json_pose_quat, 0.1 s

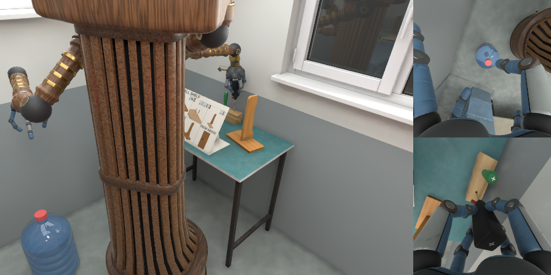R 796 -273 239, 16 -12 -98, 58 -80 19, 34, tips 0 -27 176, 30 -8 178, 13 26 176, -22 9 175. L 29 694 180, 0 1 -100, 65 -76 0, 90, tips 0 55 179, 146 0 157, 0 -55 179, -146 0 158. Base. Camera -1104 -491 964, 84 18 -50, 24 -97 5
{"right": {"position": [0.796, -0.273, 0.239], "rotation": [0.080, 0.946, 0.310, 0.057], "gripper": 0.034, "thumb": [0.000, -0.027, 0.176], "index": [0.030, -0.008, 0.178], "middle": [0.013, 0.026, 0.176], "ring": [-0.022, 0.009, 0.175]}, "left": {"position": [0.029, 0.694, 0.180], "rotation": [0.002, -0.939, -0.344, -0.002], "gripper": 0.090, "thumb": [0.000, 0.055, 0.179], "index": [0.146, 0.000, 0.157], "middle": [0.000, -0.055, 0.179], "ring": [-0.146, 0.000, 0.158]}, "base": [0.000, 0.000, 0.000]}

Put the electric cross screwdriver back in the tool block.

{"right": {"position": [0.796, -0.274, 0.231], "rotation": [0.079, 0.953, 0.287, 0.057], "gripper": 0.019, "thumb": [0.001, 0.003, 0.156], "index": [-0.019, -0.004, 0.141], "middle": [0.004, -0.016, 0.146], "ring": [0.014, 0.003, 0.149]}, "left": {"gripper": 0.091, "index": [0.146, 0.000, 0.158], "ring": [-0.146, 0.000, 0.157]}}
